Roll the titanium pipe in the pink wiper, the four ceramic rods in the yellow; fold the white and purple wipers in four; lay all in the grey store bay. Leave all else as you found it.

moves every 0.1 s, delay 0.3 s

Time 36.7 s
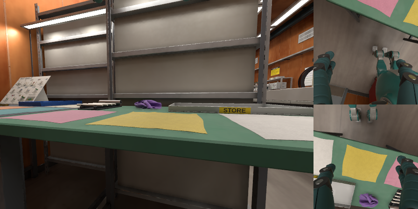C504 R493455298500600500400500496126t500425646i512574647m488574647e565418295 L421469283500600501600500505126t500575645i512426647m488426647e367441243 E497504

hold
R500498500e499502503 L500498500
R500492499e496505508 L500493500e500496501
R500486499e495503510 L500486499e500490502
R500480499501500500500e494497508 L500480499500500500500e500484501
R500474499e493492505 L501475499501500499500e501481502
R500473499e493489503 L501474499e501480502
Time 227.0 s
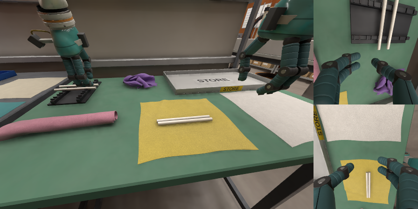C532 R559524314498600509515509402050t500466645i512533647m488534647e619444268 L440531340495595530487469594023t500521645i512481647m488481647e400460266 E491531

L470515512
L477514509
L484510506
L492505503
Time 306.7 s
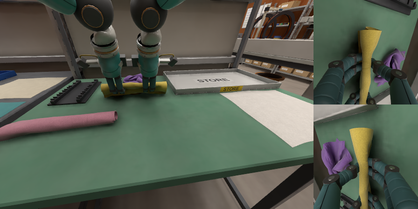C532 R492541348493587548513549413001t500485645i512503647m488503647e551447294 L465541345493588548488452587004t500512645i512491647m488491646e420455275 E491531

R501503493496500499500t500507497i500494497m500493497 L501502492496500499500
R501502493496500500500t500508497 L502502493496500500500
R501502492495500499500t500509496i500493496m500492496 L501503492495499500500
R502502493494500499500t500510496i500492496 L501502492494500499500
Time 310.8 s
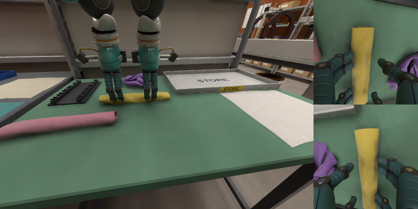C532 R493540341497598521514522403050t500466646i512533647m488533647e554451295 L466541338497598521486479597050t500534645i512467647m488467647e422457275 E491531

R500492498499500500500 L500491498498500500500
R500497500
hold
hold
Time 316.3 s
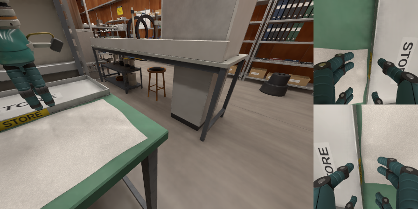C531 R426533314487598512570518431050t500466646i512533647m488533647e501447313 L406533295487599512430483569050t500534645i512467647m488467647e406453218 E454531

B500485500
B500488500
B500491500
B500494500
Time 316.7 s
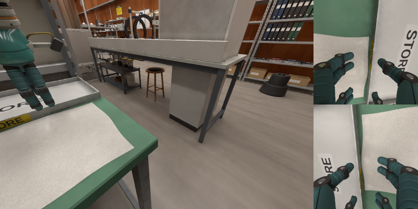C532 R426530316487598512570518431050t500466646i512533647m488533647e502443316 L406530297487599511430483569050t500534645i512467647m488467647e407450220 E454531

R500500499
hold
hold
hold
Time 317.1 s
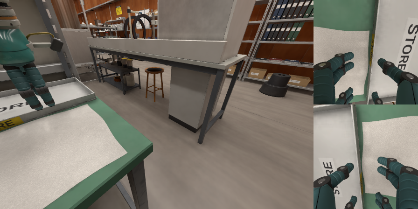C531 R424531313487598512572518433050t500466646i512533647m488533647e500445316 L404532294487599511428483567050t500534645i512467647m488467647e407452217 E454531

hold
hold
E508502
E531508
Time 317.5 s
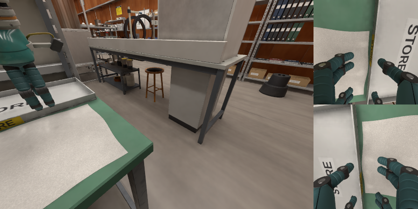C532 R426533316487598512570518431050t500466646i512533647m488533647e502447317 L406533297487599511430483569050t500534645i512467647m488467647e408453220 E454531

E564517
E597525
E619530
E625531
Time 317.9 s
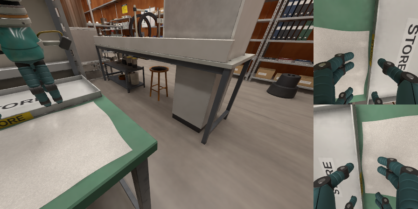C532 R429533318488598513568518428050t500466646i512533647m488533647e505446316 L409533300488599512432483572050t500534645i512467647m488467647e407453224 E458532

E613528
E586521
hold
hold
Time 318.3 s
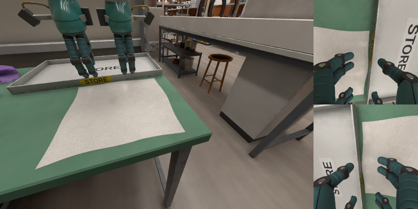C538 R475530339495598517529518406050t500466646i512533647m488533647e542444304 L448530332494599516471483594050t500534645i512467647m488467647e413450265 E487540

hold
hold
hold
hold
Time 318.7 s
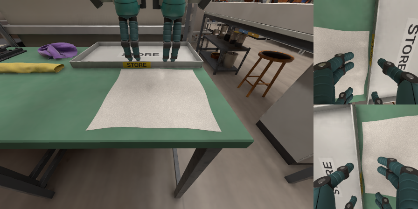C543 R510526341500598518501518402050t500466646i512533647m488533647e564439288 L482526342499599517499483599050t500534645i512467647m488467647e429446287 E500543

hold
R503500491499500500500t500506500i500494500m500494500 L498500491499500500500t500494500i500506500m500506500
R507500482498500500500t500512500i500488500m500488500 L495500482498500500500t500488500i500513500m500512500
R510500473497500500500t500512500i500488500m500488500 L493500473498500500500t500488500i500513500m500512500
R512500467497501500500t500503500i500498500m500499500e518486494 L492500467497501500500t500494500i500504500m500504500
R512500464496501500500t500508498i500493498m500493498e517485493 L492500464496501500500t500492498i500506498m500506498
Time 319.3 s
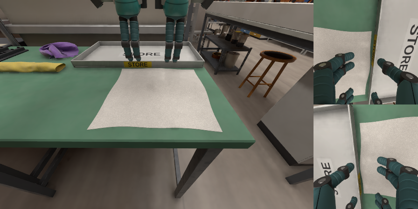C543 R511526338500599517500517401045t500468646i512530647m488530647e565439287 L483526340499599516500484599045t500532646i512470647m488470647e429446287 E500543

R512501463496500500500t500504500i500496500m500496500e517487493 L492500463496500500500t500497500i500504500m500504500
R511501463496500500500t500508497i500493498m500493498e516489493 L492501463496500500500t500494498i500506498m500505499
R511502463495500500500t500516494i500488496m500488496e515491493 L493502463495500500500t500486495i500512496m500511497
R510502463495501500500t500502500i500498500m500498500e513492493 L493502463495501500500t500499500i500502500m500501500
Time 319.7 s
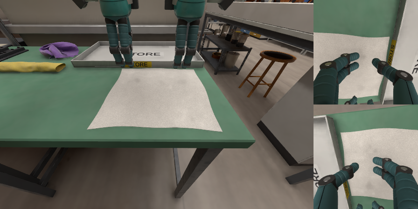C543 R516526324500599512499512401026t500479645i512521646m488521646e573433285 L479526325500599512501488599024t500520645i512480646m488479646e421442285 E500543

R509503463495501500500t500506499i500495499m500495499e512494494 L494503463495501500500t500493498i500506499m500506499
R509506463496500500500t500492504i500505503m500505503e510496495 L494506464496500500500t500507503i500495502m500496502
R508510464497500500500e507497497 L495510465497500500500
R507514466497500500500e503500499 L495515466498500500500
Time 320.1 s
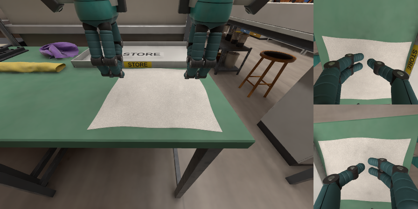C543 R521527308500600506498506400008t500488642i512513645m488514645e579429282 L476527308500600506502494600009t500513643i512487645m488486645e414439282 E500543

R505518468497500500500t500497501 L496519468498500500500i500497501
R504516475i500501500 L497516476498500501500
R502512483 L499512484
R501506492499500500500 L500506493
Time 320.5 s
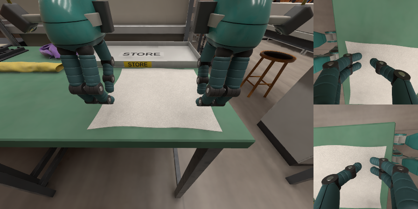C543 R525532292500600501498501400018t500482645i512517647m488517647e583427280 L474532293500600502502498600017t500518645i512484646m488483646e410439281 E500543

L500502498
R500500500
hold
hold
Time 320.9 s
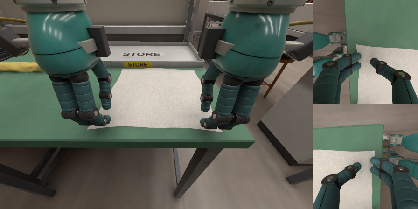C543 R525536286500600500498500400019t500482646i512518647m488517647e582429281 L474536287500600500502500600018t500518645i512483646m488483646e410442281 E500543

R500503500 L500503500
R500506501 L500506500
R500507501 L500508500
R500506501 L500507501
R500504500
hold
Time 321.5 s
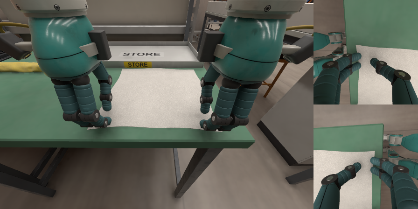C543 R525538286500600500498500400019t500482646i512518647m488517647e582431282 L474538287500600500502500600018t500518645i512483646m488483646e410443282 E500543

hold
hold
R500501500 L500501500
R500502500 L500502500
R500502500 L500503500
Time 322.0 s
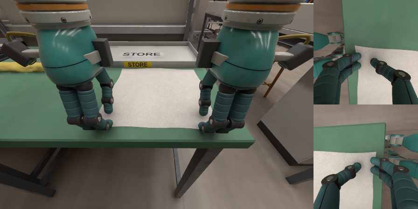C543 R525539286500600500498500400019t500482646i512518647m488517647e582432282 L474539287500600500502500600018t500518645i512483646m488483646e411444282 E500543

hold
L499503500
hold
Lm500499501
R500502500 L500502500t500501501
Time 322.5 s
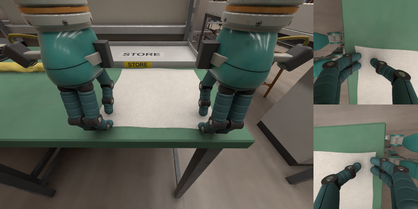C543 R525540286500600500498500400019t500482646i512517647m488517647e582432282 L474540287500600500502500600018t500518645i512483646m488483646e411444282 E500543

Rm500501500
Li500499501
Rt500504500i500496500m500496500 Lt500497501i500503501m500503501
Rt500505500i500495500 Lt500495500i500504500m500504500
Rt500505500m500495500 L499502500t500495500i500505500m500505500
Rt500505500i500496500m500495500 L499502500t500494500i500506500m500505500
Rt500504500i500496500m500496500 Lt500495500i500505500m500505500
R500501500t500504500i500496500m500495500 Lt500495500i500505500m500505500
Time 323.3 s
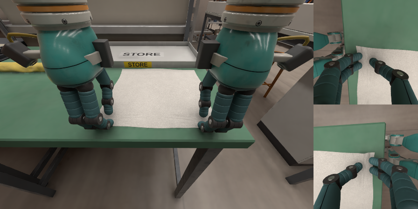C543 R525540286500600500498500400010t500486645i512513646m488514646e582432282 L474540287500600500502500600011t500514645i512486647m488486646e411444282 E500543

Rt500504500i500496500m500495500 Lt500495500i500506500m500505500
Rt500504500i500495500m500495500 Lt500495500i500505500m500505500
Rt500504500i500495500m500495500 Lt500495500i500506500m500506500
R501502501t500504500i500495500m500495500 Lt500494499i500506499m500506499
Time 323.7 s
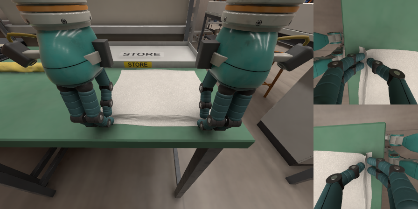C543 R525539286500600500498500400003t500490645i512510646m488510647e582432282 L474539287500600500502500600002t500510646i512491647m488490647e411444282 E500543

Rt500505500i500495500m500495500 L499502500t500499499i500506499m500507499
Ri500495500m500494500 Lt500495498i500504498m500505498
Rt500503499i500497499m500497499 Lt500491496i500506497m500508497
Rt500508496i500493497m500493497 Lt500487494i500508496m500510495
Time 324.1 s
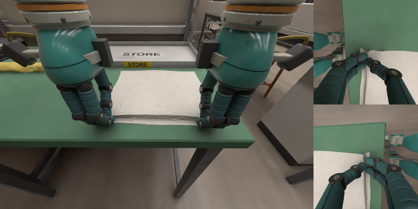C543 R525539286500600500498500400000t500493646i512506647m488506647e582432282 L474539287500600500502500600000t500507646i512496647m488493648e410444282 E500543

R500502500t500513494i500490495m500489495 Lt500487494
Rt500514493i500489495m500488495
L500501500
Rt500513494
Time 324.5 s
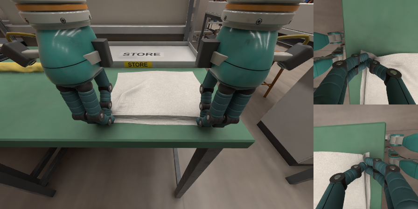C543 R525539286499600500498500400000t500493646i512505647m488505648e582432282 L474539287500600500502500600000t500505645i512498646m488494647e410444282 E500543

R501502500 L500502500
hold
hold
hold
hold
L499503500
hold
L499502500
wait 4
R501499499 L499499499
R501496496500501499500 L499496496499501500500
R500494492 L499494492500501500500
R500493489 L499493488
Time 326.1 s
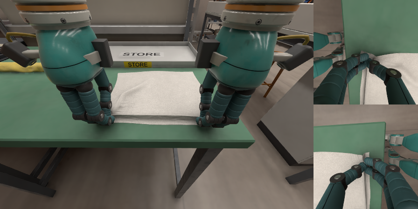C543 R525539286500600500498500400000t500494646i512505647m488504647e582432282 L474539287500600500502500600000t500504645i512498646m488494647e410444282 E500543

R500492488501500500500 L500492488
R500491491 L500491491
R500489497499500500500 L500489496
R500487502498500500500 L500487502499500500500
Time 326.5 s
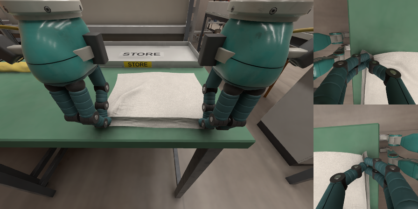C543 R525537283500600500497500400000t500494646i512505647m488504647e582430281 L474537284500600500503500600000t500504645i512500646m488494647e409443281 E500543

R500486506497500500500 L500486506497500500500
R500488509496500500500 L500487509496500500500
R501490512496500500500 L501489511496500499500
R501492512496500499500 L501491512496500500500
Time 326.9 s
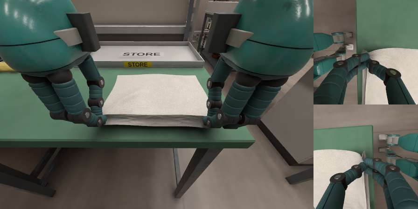C543 R525532281500600500497500400000t500494646i512505647m488504647e583427280 L474532282500600500503500600000t500504645i512500646m488494647e409440280 E500543

R500494510 L500494511497500500500
R500496507498500500500 L500497508498500500500
R500498504
L500500501
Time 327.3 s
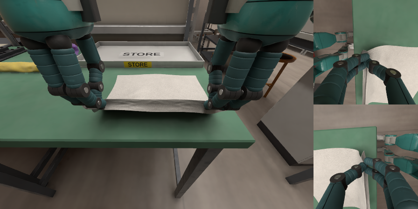C543 R525527285501600494497494400000t500494646i512505647m488504647e585426278 L474527286500600494503506600000t500504645i512500646m488494647e408438279 E500543

hold
hold
R500497503499500500500 L500497503499500500500
R501493507498500500500e500497499 L500493506498500500500
R501490512497500500500 L501489511496500500500e502495500
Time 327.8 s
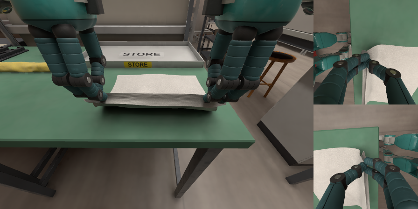C543 R525526287501600493497493400000t500494646i512505647m488504647e586427279 L474526288500600493503507600000t500504645i512500646m488494647e408438279 E500543

R501489515496500500500 L501488515495500500500e504496500
R501489517495500500500 L501489517495500500500e504499501
R501492518495500500500 L501492517495500500500e505503503
R501495519494500500500 L501494519495500500500e507505505
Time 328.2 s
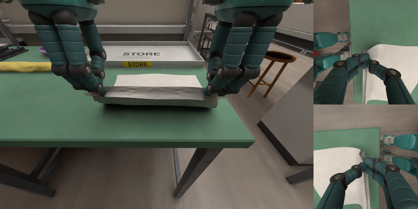C543 R525523290501599490497490401000t500494646i512505647m488504647e586426278 L474523291500599489503511599000t500504645i512500646m488494647e408437279 E500543

R501495520494500500500 L501494520494500499500e508504505
R501497520494500500500 L500497520494500500500e510507506
R500499520494500499500 L500500519494500500500e511509507
R501503519495500499500 L501504519495500500500
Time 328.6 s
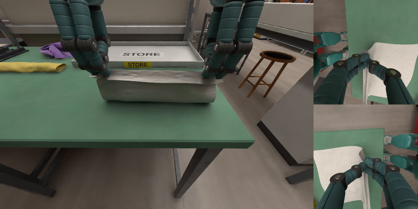C543 R526519298500598482497482402000t500494646i512505647m488504647e586428279 L474519299500598482502518598000t500504645i512500646m488494647e411438281 E500543

R501509518495500500500 L501509518495500500500
R501511517495500500500 L501510517495500500500
R501513516495500500500 L501512516495500500500
R501513516496500500500 L501513516496500500500
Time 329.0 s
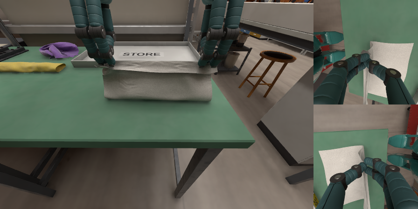C543 R526519306501596473497473404000t500494646i512505647m488504647e582433283 L474519307500596473502527596000t500504645i512500646m488494647e416442284 E500543

R501513516497500500500 L500513515497500500500
R500514515497500500500 L500513515497500500500
R500514514497500500500 L501514514497500500500
R501514515496500500500 L501514515497500500500
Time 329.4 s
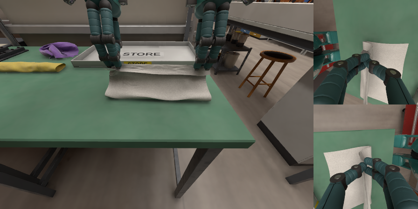C543 R526524313501594466497466406000t500494646i512505647m488503647e577442286 L475524314500594466502534594000t500504645i512500646m488494647e422448287 E500543

R501513516496500500500e480518505 L501513515497500500500
R501513516497500499500e479518504 L501513515497500500500
R501512516498500499500e478521502 L500513516497500500500
R501512517498500500500e475524501 L501511517497500500500
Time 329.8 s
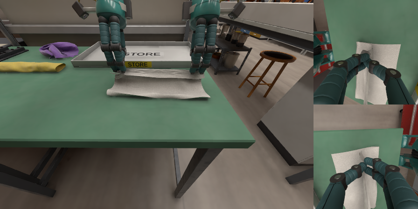C543 R526530320500592461498461408000t500494646i512504647m488503647e571450289 L475530321500592461502539592000t500504645i512500646m488494647e430455289 E500543

R501510517498500500500 L501509517498500500500
R501508513498500500500 L500508514498500500500
R501503510499500500500 L500503510
hold
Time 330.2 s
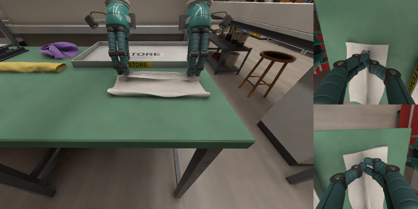C543 R527535327501590457497457410000t500494646i512504647m488503647e561460290 L475535328501590456503544590000t500504645i512500646m488494647e442464290 E500543

R500500501
hold
hold
hold
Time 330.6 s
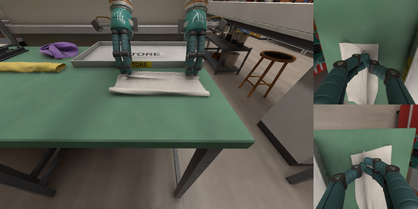C543 R527537331500589455498455411000t500494646i512504647m488503647e551467289 L475537332501589454503546589000t500503645i512500646m488494647e455471288 E500543

hold
R500498499 L500498499
R500496497 L499495497
R500493494 L499493494
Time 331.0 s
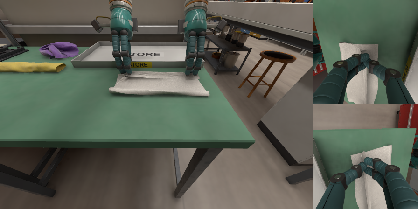C543 R527537331501589455498455411000t500494646i512504647m488503647e551467289 L475537332500589455502545589000t500503645i512500646m488494647e455471288 E500543

R500493491 L499493490
R500494489 L499494488
R500497488 L499496487
R500500492 L500500489
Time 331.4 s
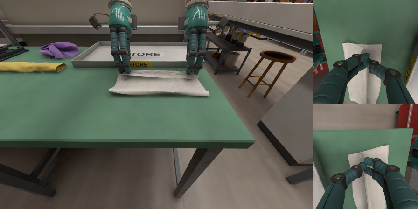C543 R527535329501589455498455411000t500494646i512504647m488503647e555464290 L475535330500589455503545589000t500503645i512500646m488494647e449467289 E500543

R500503497 L500502494
R501506503 L500506501499500500500
R500507507 L500508507
R500506507 L500507507
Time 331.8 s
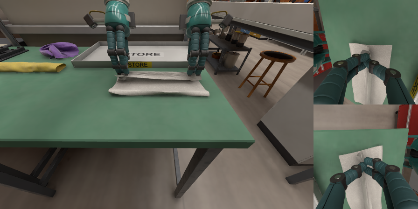C543 R527534325501589455497455411000t500494646i512504647m488503647e562459290 L475534325500589455503545589000t500503645i512500646m488494647e439463290 E500543

R500504505 L499504506
hold
hold
R501500500
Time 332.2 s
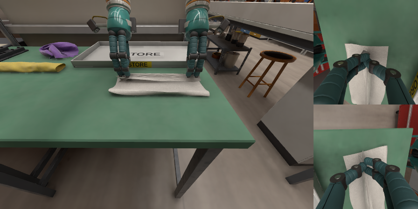C543 R527536328501589455497455411000t500494646i512504647m488503647e559463290 L475536327500589454503546589000t500503645i512500646m488494647e442466290 E500543

hold
Rm500491496 Lt500491495
Rt500506496i500497497m500497497 L500500500t500498497i500499499m500503497
Rt500492498i500509499m500510499 Lt500511500i500487501m500492499
Rt500483500i500517500m500518500 Lt500519501i500483501m500484500
Rt500482500i500519500m500519500 Lt500520502i500481502m500483501
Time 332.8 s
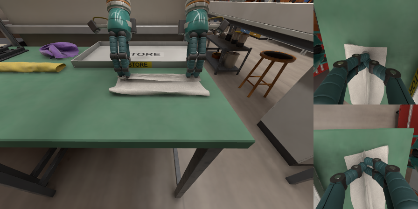C543 R527537328501589455498455411000t500494646i512504647m488503647e558464290 L475537328500589454503546589000t500503645i512500646m488494647e444466290 E500543

Ri500513501 Lt500513501i500486501
Rt500495500i500506500m500506500 Lt500505500m500495500
Rt500499500
hold
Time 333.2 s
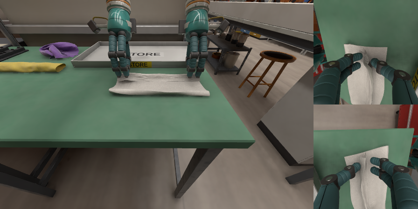C543 R527537328501589455497455411024t500478645i512520646m488520647e558464290 L475537328500589454502546589023t500522646i512483647m488480647e444466290 E500543

L500500501501500500500
R500499501501500500500 L500499501502500500500
R500499501502500500500 L500498501502500500500
R500499501503500500500 L500498501503500500500
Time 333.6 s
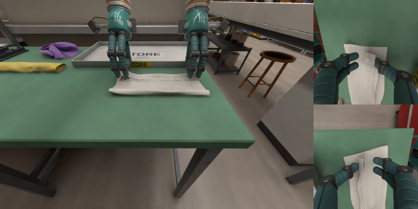C543 R527537328501589455497455411030t500476645i512523647m488523647e558464290 L475537328500589454503546589030t500524645i512477647m488477647e444466290 E500543

R500499501504500500500 L501498501504500500500
R500497502505500500500 L500497502505500500500
R500495502507500500500e512481499 L499496503507500500500
R500493502510500500500 L499494502510500500500
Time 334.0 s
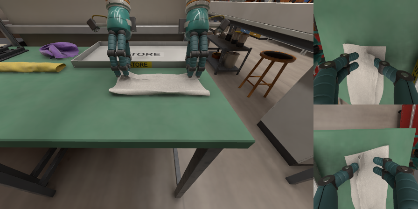C543 R527536328501591458498458409030t500476645i512523647m488523647e560462290 L475536328500591458503542591030t500524645i512477647m488477647e441465290 E500543

R499490500512500500500 L500491500512500500500
R499489498513500500500 L500489499513500500500
R500487497514500500500 L499488498514499500500
R500486496514500501500 L499487496514499500500
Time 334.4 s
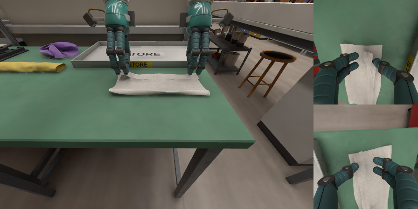C543 R527534330501595470497470405030t500476645i512523647m488523647e565454290 L475534329500595470503530595030t500524645i512477647m488477647e434459289 E500543

R500487495514500501500 L499488495514500501500
R500491495513500500500e511475491 L500490496512500501500
R499495497 L500494497507500500500
R499498499502500500500
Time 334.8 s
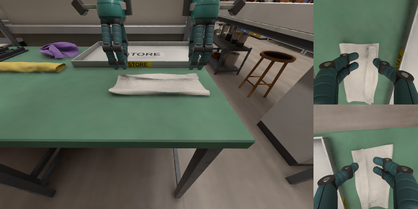C543 R527529329501600490497490400030t500476645i512523647m488523647e575442287 L475529328500600490502510600030t500524645i512477647m488477647e424449287 E500543

hold
R501500501 L501500501500500500500
hold
L500500499
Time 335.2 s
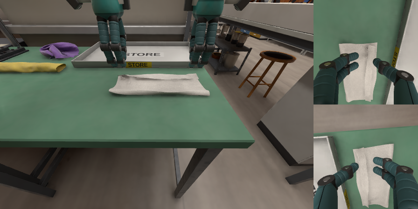C543 R527527328501600500497500400030t500476645i512523647m488523647e578436285 L475527327500600499502501600030t500524645i512477647m488477647e420444285 E500543

hold
Rt500495500i500504500m500504500 L500501500t500504500i500496500m500496500
R497500499t500487500i500513500m500513500 L502500499t500512500i500488500m500488500
R494500498t500480500i500520500m500520500 L505500498t500520500i500480500m500480500
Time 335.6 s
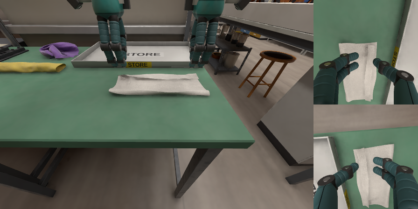C543 R527527328501600500497500400030t500476645i512523647m488523647e578436284 L475527327500600500502500600030t500524645i512477647m488477647e420444285 E500543

R492501496 L507501496t500517500
R490502496t500490500 L508502495m500489500
R489502496 L509503495
R489502496 L509503496
